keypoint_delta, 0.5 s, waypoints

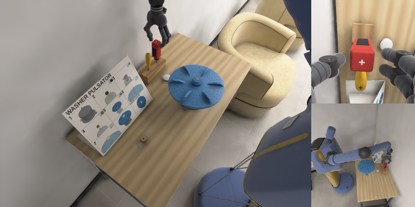R 6 706 913, 1 100 0, 80 -1 -60, 58, tips 0 -41 177, 15 39 178, -15 39 178. Base. Camera 940, 0 82 57, 100 0 0

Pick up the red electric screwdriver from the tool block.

R498579502496500503503500497t500500500i500501500m500500500 B500500500
